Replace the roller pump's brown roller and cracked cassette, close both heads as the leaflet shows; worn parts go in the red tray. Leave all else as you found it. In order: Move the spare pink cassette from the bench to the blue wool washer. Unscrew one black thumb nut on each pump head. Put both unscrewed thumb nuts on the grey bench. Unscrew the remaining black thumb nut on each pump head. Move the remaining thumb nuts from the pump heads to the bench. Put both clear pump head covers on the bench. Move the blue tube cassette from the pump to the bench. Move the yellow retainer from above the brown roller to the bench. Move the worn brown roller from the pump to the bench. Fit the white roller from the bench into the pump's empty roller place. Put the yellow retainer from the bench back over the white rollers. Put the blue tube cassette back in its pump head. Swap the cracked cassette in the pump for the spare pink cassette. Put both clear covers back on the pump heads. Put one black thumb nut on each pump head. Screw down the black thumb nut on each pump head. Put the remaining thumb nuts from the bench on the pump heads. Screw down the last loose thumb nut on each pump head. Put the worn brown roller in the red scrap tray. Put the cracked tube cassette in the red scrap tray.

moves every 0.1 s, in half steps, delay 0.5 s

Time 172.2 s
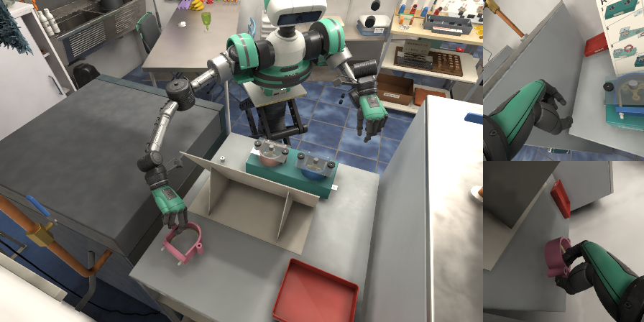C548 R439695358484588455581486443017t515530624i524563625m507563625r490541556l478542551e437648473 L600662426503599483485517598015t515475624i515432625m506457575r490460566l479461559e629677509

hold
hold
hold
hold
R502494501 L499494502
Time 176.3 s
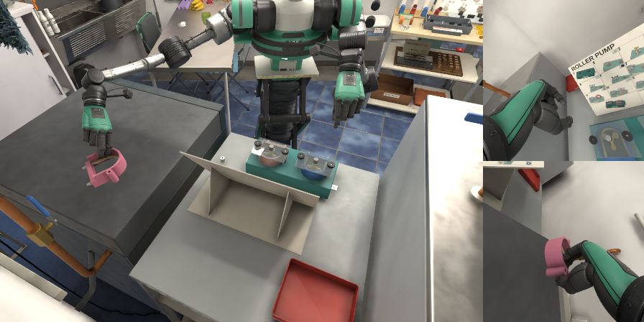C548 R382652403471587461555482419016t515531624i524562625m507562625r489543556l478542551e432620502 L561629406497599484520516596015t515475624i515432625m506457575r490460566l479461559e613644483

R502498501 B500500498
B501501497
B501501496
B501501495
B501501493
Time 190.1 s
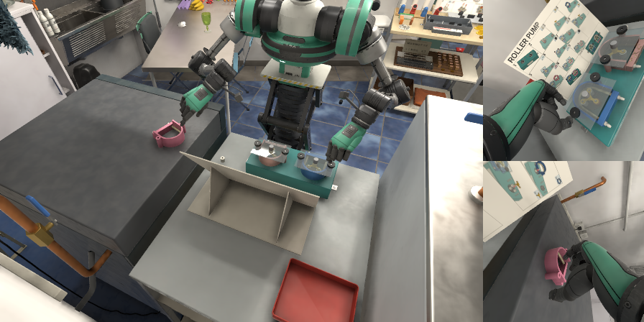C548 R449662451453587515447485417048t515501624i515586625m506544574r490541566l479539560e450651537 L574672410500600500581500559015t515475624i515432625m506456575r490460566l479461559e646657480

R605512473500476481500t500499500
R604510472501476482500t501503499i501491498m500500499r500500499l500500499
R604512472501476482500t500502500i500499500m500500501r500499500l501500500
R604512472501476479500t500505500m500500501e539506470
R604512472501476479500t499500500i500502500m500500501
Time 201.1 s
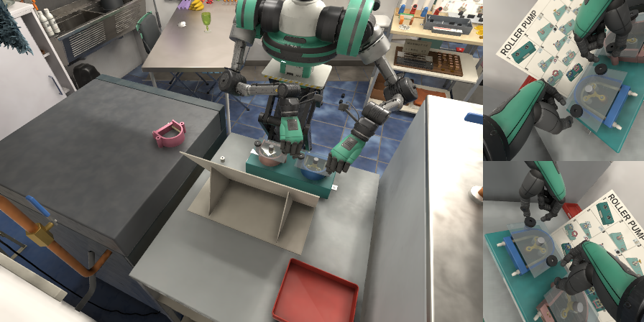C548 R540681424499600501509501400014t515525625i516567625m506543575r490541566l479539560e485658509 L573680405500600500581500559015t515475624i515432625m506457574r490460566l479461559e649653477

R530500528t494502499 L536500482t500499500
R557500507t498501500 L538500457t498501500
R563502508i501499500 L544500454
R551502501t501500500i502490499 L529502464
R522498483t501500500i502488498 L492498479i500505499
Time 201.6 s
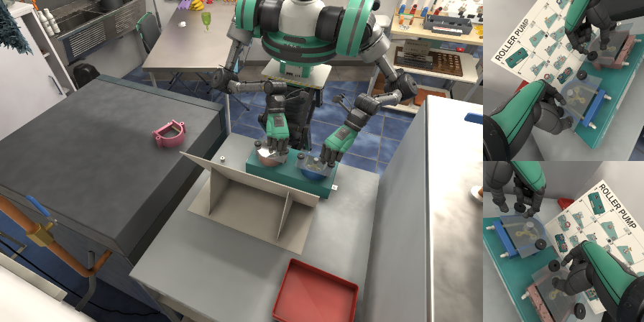C548 R530680429500600500509500400017t519523625i515568625m506543575r490541566l479539560e477660515 L572680416500600499581501559016t516475624i515432625m506457574r490460566l479461559e652654484

R487496476i500497499 L466496498i500501500
R460500481 L461498518
R462502489i499502501 L472500523
L488500512
R502498501
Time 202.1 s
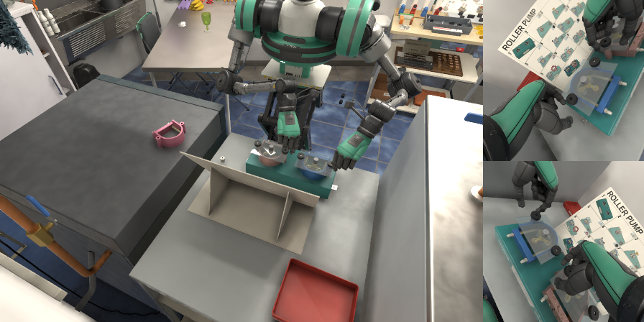C548 R541681431499600500509500400016t514525624i515569626m506543575r490541566l479539560e481661513 L580681408499600500581500559016t515475624i515431626m506457575r490460566l479461559e654651483

hold
L502500501
hold
R497500501
R497500501
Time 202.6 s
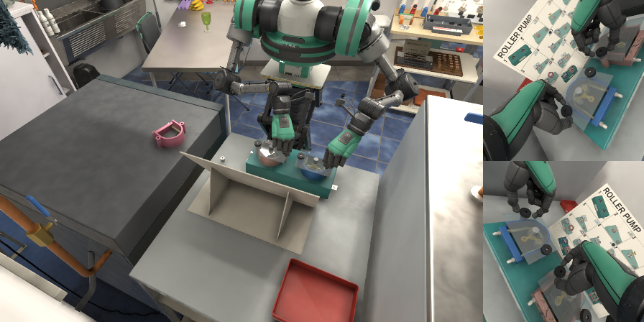C548 R535681428500600500509500400016t515525624i515569626m506543575r490541566l479539560e480659512 L573680411500600500581500559016t515475624i515432626m506457575r490460566l479461559e652652481

R499500502
hold
hold
Rt500501500i500497500 Li500502500
Rt500505500i500493500 Lt500496500i500506500
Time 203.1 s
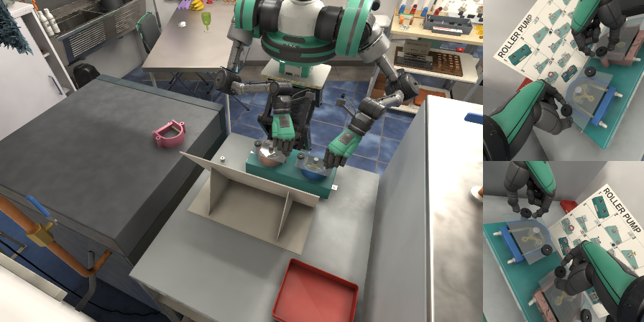C548 R535681428500600500509500400016t515525624i515569626m506543575r490541566l479539560e480660513 L573680411500600500581500559016t515475624i515432626m506457575r490460566l479461559e652652481

hold
Rt500505500i500497499 Lt500496500i500506500
Rt500503499i501494498m500500499r500500499l500500499 Lt500498500i500504499m500500499
Rt501504499i501493498m500500497r500500497l500500498 Lt500497499i501505498m500500497r500500498l500500498
Rl501500497 Lr500500497
R500498500i501494499m500500497r500500497 L500498500m500500497r500500497l501500497e495506501
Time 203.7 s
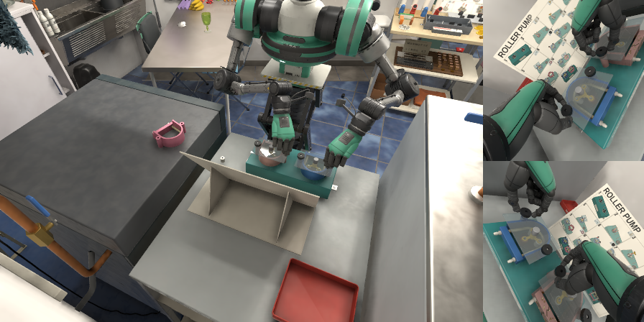C548 R535681428500600500509500400012t515527624i515566626m506543575r490541566l479539560e480660513 L574680411500600500581500559013t515473624i515435626m506457575r490460566l479461559e652652481

R500494500m500500497r500500497l501501498 L500494500m500500497r500500497l501499498
R499488502 L500490500
R501482503 L502484501
R495472504 L504474500500498500500
R485462510500502500500 L509464496500494500500
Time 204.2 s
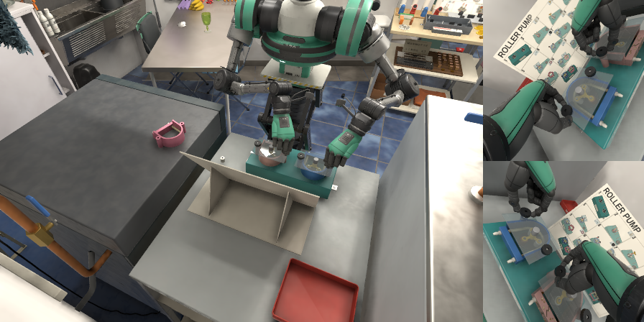C548 R535681428500600500509500400011t515527625i515564626m506544572r490541564l479539558e480660513 L574680411500600500581500559012t515473624i515436625m506456572r490460564l478461558e652652481

R456470522500504500500 L522476487500484500500
R428488538500506500500 L538500476500474500500
R410500548500506500500 L548526471500468500500
R403502551500506500500e433500567 L551542470500466500500
R404506550503508499500 L552552468500464500500
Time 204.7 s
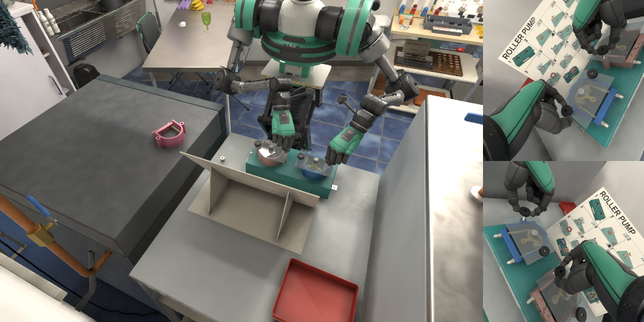C548 R534676429500600500509500400011t515527625i515564626m506544569r490541561l479540556e480659512 L574676411500600500580500560012t515473624i516436625m507456569r490460562l479460556e652652480

R407514549503508499500 L553554467500464500500
R421538541500506500500 L553554467500464500500
R436568532500504500500 L553554467498464499500
R450590524502504501500 L552554468498464499500
R460598520502504501500 L552556468498464499500
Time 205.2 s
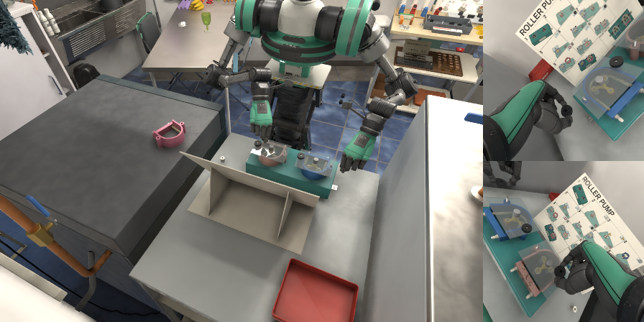C548 R514674439500600499503499400011t515527625i515564626m506544569r490541561l479540556e467660523 L585680404499600500562500578012t515473624i516436625m507456569r490460562l479460556e653653484

R466594517500504500500 L549554469500466500500
R470586515 L544554473500470500500
R479570511500502500500 L529546483498480499500
R490550505 L512538491
R497526501 L509526496500496500500
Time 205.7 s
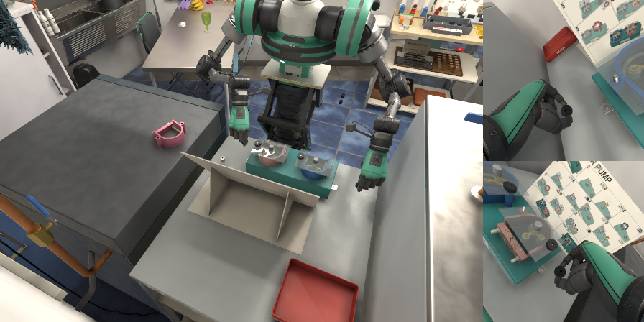C548 R496689449500600500499500400011t515527625i515564626m506544569r490541561l479540556e457659544 L599695395499600500534500594012t515473624i516436625m507456569r490460562l479460556e650657490

hold
R504500498 L507506497
hold
hold
hold
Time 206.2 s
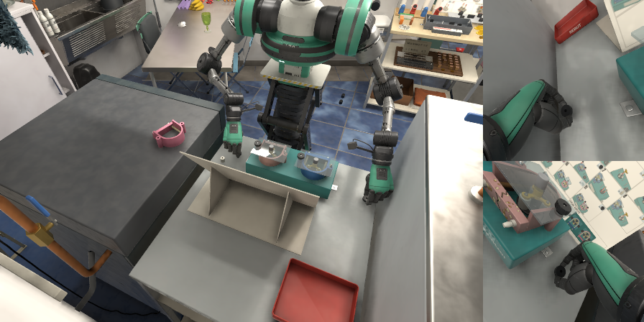C548 R490708452500600500497500400011t515527625i515564626m506544569r490541561l479540556e457660553 L606706391501600499516501599012t515473624i516436625m507456569r490460562l479460556e646661492

R504498498
R507498497
R507498497
hold
hold
L503500499500500500500
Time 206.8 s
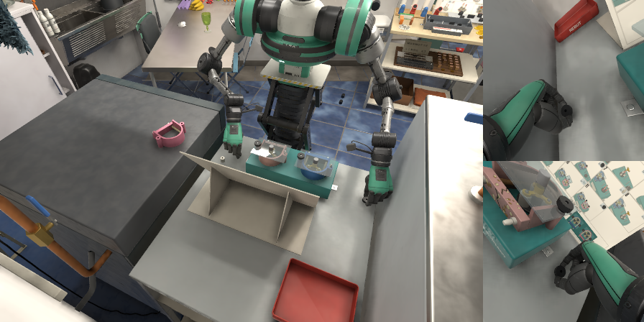C548 R490708452500600500497500400011t515527625i515564626m506544569r490541561l479540556e457661553 L606707391502600498516501599012t515473624i516436625m507456569r490460562l479460556e646662492

hold
R503498499 L501500498t501495499i500503500m500500499r500499499l500500499
hold
L500500500500500500500
hold
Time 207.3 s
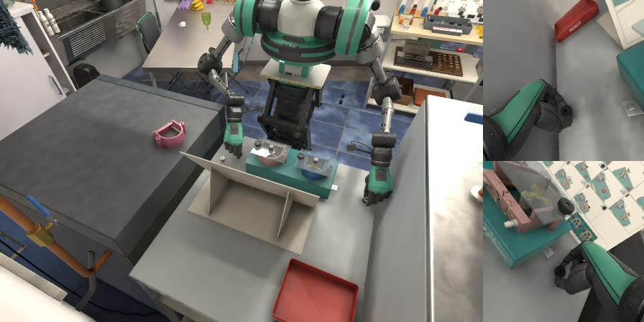C548 R491708452500600500497500400011t515527625i515564626m506544569r490541561l479540556e458661553 L606707391502600498516501599012t515473624i516436625m507456569r490460562l479460556e646662492

hold
hold
hold
Rt500502499i500498499 Lt500498500i500502500
Rt500501500i500499500 Lt500501500i500501500
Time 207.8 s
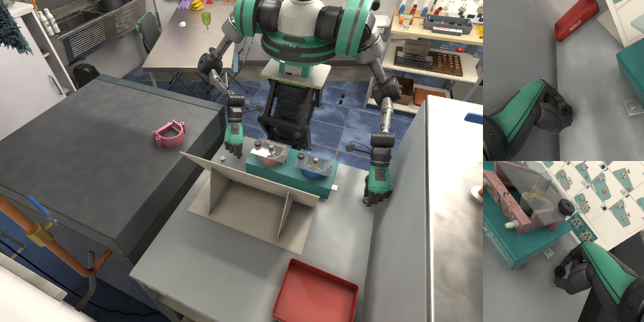C548 R491708451500600500497500400011t515527625i515564626m506544569r490541561l479540556e458661553 L607707391504600497516502599011t516472624i515436626m507456569r490459561l479460555e645662492

Rt500499500i500501500 Li500499500
Rt500498500i500502500 Lt500502500i500498500
Rt500498500i500502500 Lt500502500i500497500
Rt500497500i500503500 Lt500503500i500497500
Rt500498500i500504500m500500502r500500502l500500501 Lt500501500
Rt500499500l500500502
Rt500501500m500500502r500500502 Lt500499500
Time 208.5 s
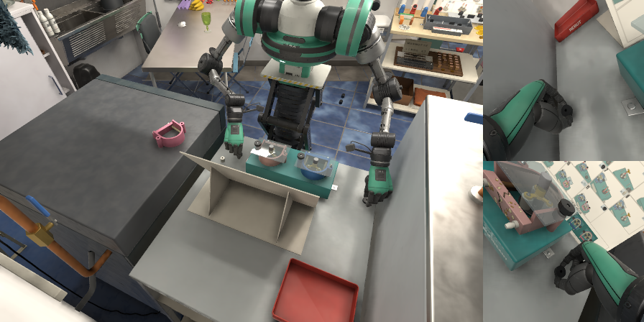C548 R491708451500600500497500400013t515526625i515565626m506544569r490541561l479540556e458661553 L606707391503600498516502599013t516474624i515435626m507456568r490459561l479460555e645662492

Rm500500502r500500502l500500502
Rm500500502r500500502
Rm500500502r500500502
Rl500499501
hold
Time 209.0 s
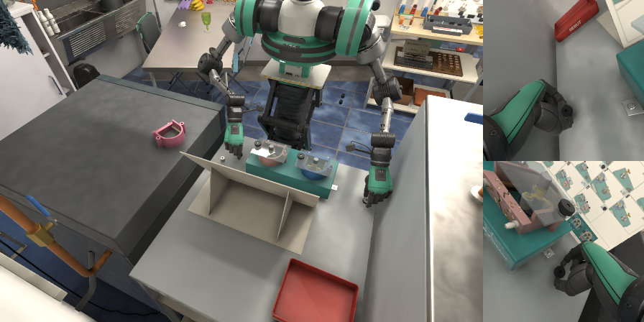C548 R491708451500600500497500400018t515523625i515570626m507544571r490541563l479540557e458661553 L606707391503600498516502599017t516476624i515431626m507456568r490459561l479460555e645662492

R501484498 L499484502503502507500
R504454498 L493456503505504508500
R513428494500498500500 L476436513502510504500i500498499m500500502r500500501l500500501
R527412486500494500500 L450428528502520501500r500500502l500500502
R537404481500492500500 L431430540502526501500t500501500m500500502
R540402477500492500500 L424430540500530500500i499500500m500500502r500500502l500500502
R546412474502492501500 L424432540500530500500i500501500m500500502r500500502
R555430468502490501500 L423432542502530501500t499500500m500500502l500500502
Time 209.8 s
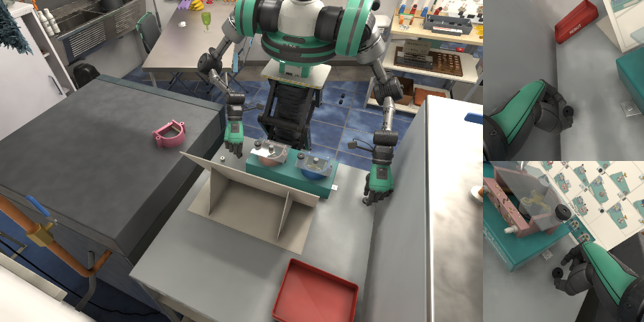C548 R491704451500600500497500400017t515524625i515570626m507543574r490540566l478539560e457660552 L606704391500600499517501599016t516475624i515431626m507456568r490459561l479460555e646661492

R556452466500490500500 L420438543503530499500m500500502r500500502
R547472472500492500500 L414452546503534499500m500500502l500501501
R529486483500494500500 L410466548500536500500r500501501
R513494494 L405482552502536501500
L405490552502536501500
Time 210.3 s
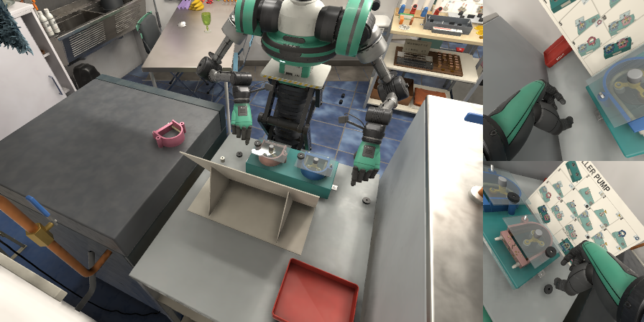C548 R501680446500600500503500400017t515524625i515570626m507543574r490540566l478539560e458659538 L589685400500600499539501592017t516476624i515430625m507457572r490459564l478460558e649658488

L409494550502536501500
L424494540499530502500
L443496528499522502500
L466498517501512503500l501500501
R500500500 L486500508502506501500
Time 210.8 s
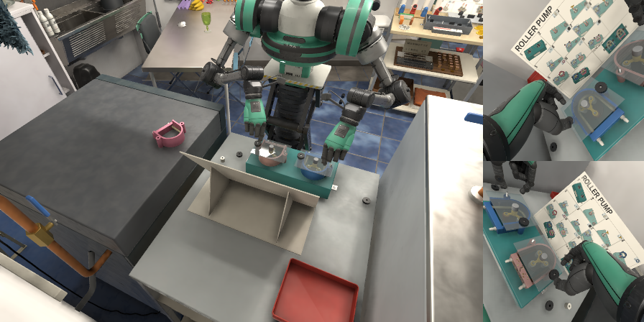C548 R511672439499600500509500400017t515524625i515570626m507543574r490540566l478539560e464659526 L566674412500600500564500577017t515476624i515430625m507457574r491460566l478461559e645657478

hold
hold
hold
hold
R499500502
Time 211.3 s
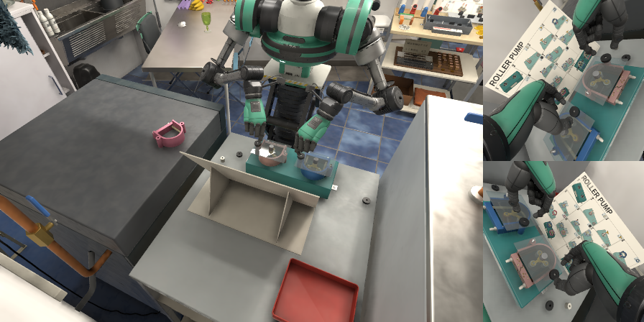C548 R511673440500600500509500400017t515524625i515570626m507543574r490540566l478539560e464659526 L549673422500600499580500559017t515476624i515430625m507457574r490460566l478461559e636659472

R497500501
hold
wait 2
R478514513t500501500i499498500 L502508527t500498500i500502500
R459528524 L504520551t500496499i500504499m500500498r500499498l500500498
R462540524 L502532550t500499500i500501500m499500500r499500500l500500499
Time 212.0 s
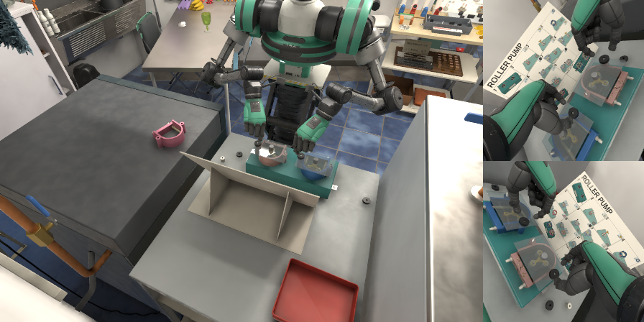C548 R510673440500600500509500400017t515524625i515570626m507543574r490540566l478539560e463659527 L548673422500600500581500559017t515476624i515430625m507457574r491460566l479461560e636659472

R481542516 L502538527t500501500
R514528504 L512528488l500500501
R546512498 L523512458m500500501r500500501
R560502501 L533502450
R565500504i501497499 L538500446
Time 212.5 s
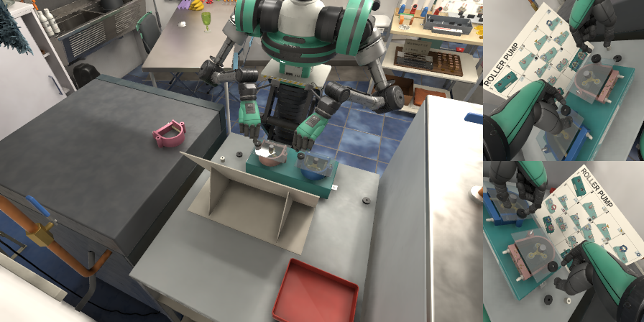C548 R505677443499600500509500400016t515525625i515569626m507543574r490540566l478539560e461659532 L549675428500600500581500559013t515473624i515433625m507457573r490460565l479461559e639660475

R554502472i502490499 L512500435
R530500436i502488499 L466500449i498509499
R487498448i501492499 L450498486i499503500
R453498481i500497499 L457498528i500501500e473518502
R438498498i500500499e467486515 L460498546
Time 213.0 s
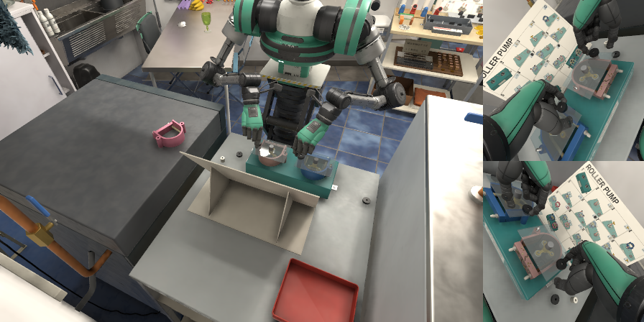C548 R510681444500600499508499400022t515525625i513581627m507544574r490540566l478539560e463661534 L551680424500600500582500558020t515475624i518423627m506457574r490460566l479461560e642659478

R439498500t495501499i500502500 L464498551
R448498532t487500500 L500498554t508492500
R460500562t479502500i500501501 L538500549t508490500
R501502548t486506499 L544502513t503497500
R541500518t497502499 L534500474t501500500
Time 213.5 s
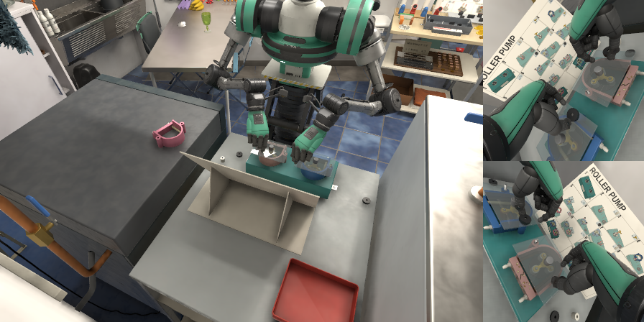C548 R512682435500600501510501400014t525525625i515566625m507543574r490540566l478539560e467661526 L546680419500600500581500559019t507478624i515432626m506457574r490460566l479461560e635660472

R560500506t502501500 L537500455
R565500504 L540500449t499501500
R553500474 L509500447
R525498440i502488498 L463498454i500508499
R482496452i500496499 L446498488i500502499
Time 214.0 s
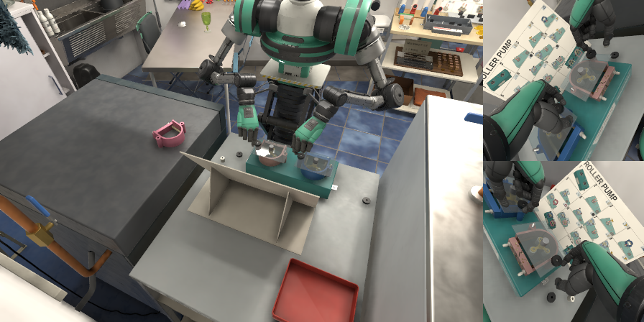C548 R505682444500600500508500400016t512525624i515569626m507544574r490540566l478539560e460660535 L549680428500600500581500558014t516473624i516432625m506457574r490460566l479461560e641660479

R452498483i499500500 L458500526
R440498494 L463498545i500499500
R441498497t494499500i500501500 L465498549
R448500532t489500501 L497498555t508493500
R460502562t483502501 L535500550t508490499
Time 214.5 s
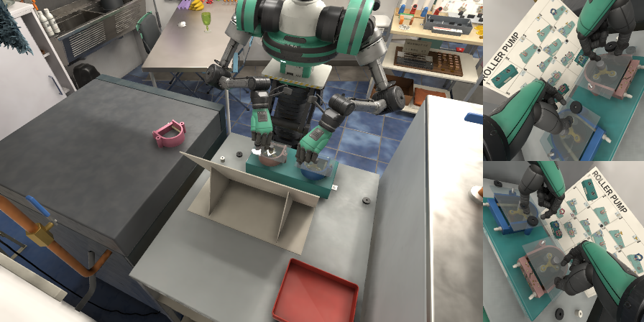C548 R517681437499600500509500400015t515526624i515568625m507544574r490540566l478539560e467661526 L551680417500600500581500558015t515474624i515432626m506457574r490460566l479461560e638659473

R500502549t485506499 L544500513t503497500
R540500519t495502499 L537500473t501500500
R560498506t499501499 L539500456
R565500504 L540500449
R554500472 L507502446i498508499
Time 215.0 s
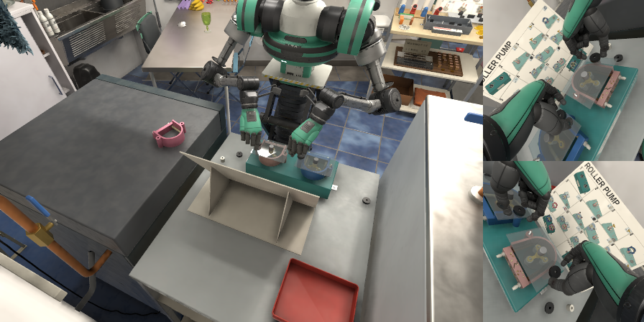C548 R505681439499600500508500400018t521522625i515568625m507544574r490540566l478539560e463660530 L546680427500600500581501559016t514475624i516432625m506457574r490460566l479461560e635661474

R525498440i502489499 L461500456i499508499
R484496453i500497500 L447498491i500502500
R452500483 L458498526
R440500494i499501500 L462498543i500499500
R441498497t495500500 L465498549
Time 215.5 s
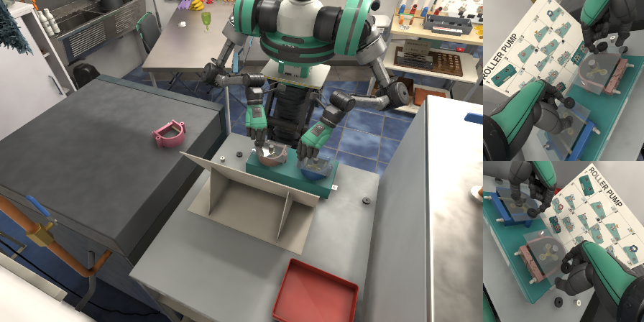C548 R514682443500600500509500400017t514525624i515573626m507543574r490540566l478539560e464662532 L554680420500600500581500559016t516474624i515429626m506457574r490460566l479461560e643657476

R446500531t488500501 L499500556t509492500
R460502562t479503500 L536500548t508490500
R500502549t485507499 L544500513t502497500
R540500519t497502499 L534498474t500501500
R560498506t502500500 L539500456e512490500
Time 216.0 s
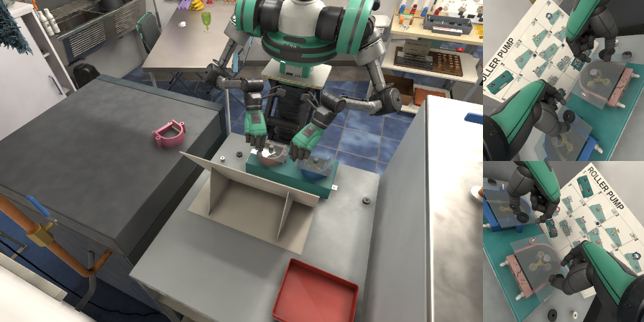C548 R511681435500600501509501400017t530524624i515568625m507543574r490540566l478539560e466660527 L545680422500600500581500559024t506483624i515432625m506457574r490460566l479461560e635660472

R565500504i501497500 L540500449e511490497
R553500474 L507502446i499508499e481500477
R523498439i502488499 L460500454i500508499
R483496450i501496499 L446498488i500502500
R455500485i500499500 L459498524
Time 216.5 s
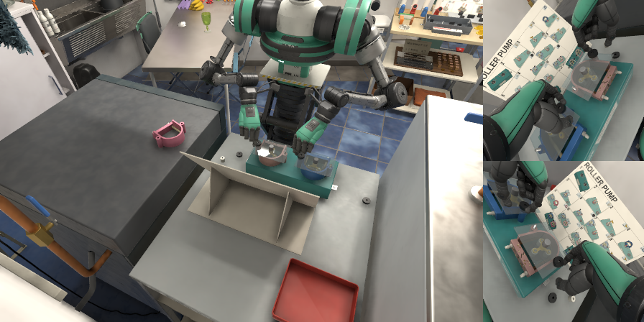C548 R507681444499600499507499400018t513526624i514575626m507544574r490540566l478539560e462661535 L550679426499600500582500558016t516474624i516428626m506457574r490460566l479461560e642658477

R463500503i500501500 L481498531
Rt494500500 Lt505498500
R487500502t493500500 Lt508495500
Rt492500500 Lt509494500
Rt491500500 Lt509493500
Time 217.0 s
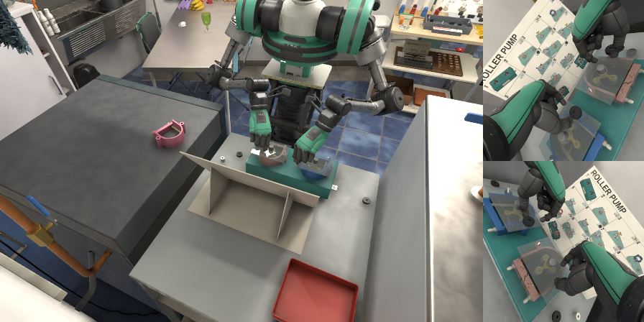C548 R514681435500600501509501400015t517525624i516567625m507543574r490540566l478539560e468661525 L547680417500600500581500559016t513476624i515432625m506457574r490460566l479461560e636659471

R477502495t489500500 L482500510t509492500
R456502487t488501500 L467502524t509490499
R446504507t486502500e469490523 L479502539t509487498
R452504548t482507499 L522502548t505487498
R490502559t486511497 L549502532t498499500
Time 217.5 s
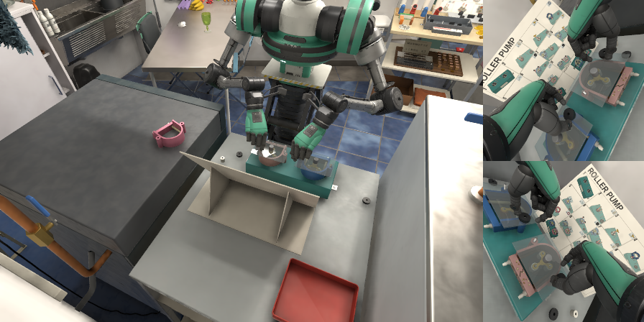C548 R512681436500600500509500400016t524525624i516568625m507544574r490540566l478539560e466661527 L547680420500600500581500558020t511480625i515432625m506457574r490460566l479461560e636659472

R531500533t500503499 L545498492t495504501
R555500510t505500500 L539498463t495505501
R562500510 L540500454
R558502493 L525500443i498503499
R539500451i502486499 L482502445t499501500i499511499
